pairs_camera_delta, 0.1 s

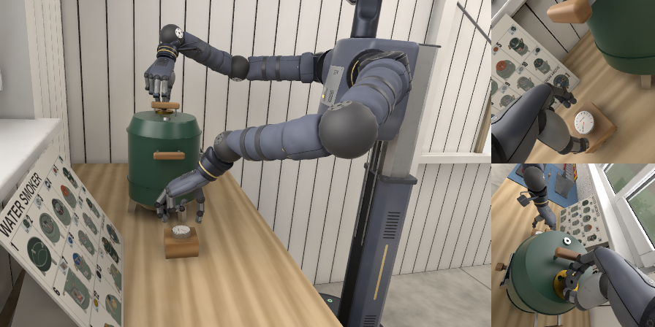R -245 -181 1093, -8 95 31, -12 30 -95, 20, tips 14 30 124, 24 65 126, 6 65 125, -9 40 63, -21 39 57. L -158 133 899, -9 95 31, 100 8 4, 66, tips 15 -6 125, 23 -87 125, 6 -87 125, -10 -40 66, -22 -40 59. Base. Camera 1251, 8 -95 -30

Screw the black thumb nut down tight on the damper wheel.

R: position x=+1 y=+0 z=+1 rotation rx=-2.3 ry=+22.7 rz=+7.5 grip=-15 thumb thumb_x=+3 thumb_y=+18 thumb_z=-6 index index_x=-2 index_y=-12 index_z=-3 middle middle_x=+0 middle_y=-9 middle_z=-3 ring ring_x=+0 ring_y=+0 ring_z=-2 little little_x=+1 little_y=+1 little_z=-2 | L: position x=+0 y=+0 z=+0 grip=-1 thumb thumb_x=+0 thumb_y=+0 thumb_z=+0 index index_x=+0 index_y=+0 index_z=+0 middle middle_x=-1 middle_y=+0 middle_z=+0 ring ring_x=+0 ring_y=+0 ring_z=+0 little little_x=+0 little_y=+0 little_z=-1 | base forward=+0 left=+0 turn_left=+0.0
